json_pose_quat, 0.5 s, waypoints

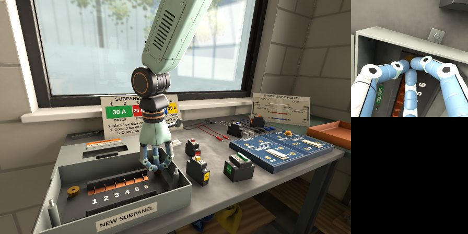R 431 142 42, 1 -8 -100, -97 23 -3, 5, tips 0 -9 145, 12 4 146, -7 7 145. Base. Camera 33 279 330, 86 -41 -30, -42 -91 5
{"arm": {"position": [0.431, 0.142, 0.042], "rotation": [0.020, 0.622, -0.782, 0.033], "gripper": 0.005, "thumb": [0.000, -0.009, 0.145], "index": [0.012, 0.004, 0.146], "middle": [-0.007, 0.007, 0.145]}, "base": [0.000, 0.000, 0.000]}

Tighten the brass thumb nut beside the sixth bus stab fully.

{"arm": {"position": [0.430, 0.142, 0.029], "rotation": [0.003, 0.112, -0.993, 0.038], "gripper": 0.001, "thumb": [0.000, 0.004, 0.138], "index": [-0.010, -0.005, 0.133], "middle": [0.009, -0.005, 0.133]}}
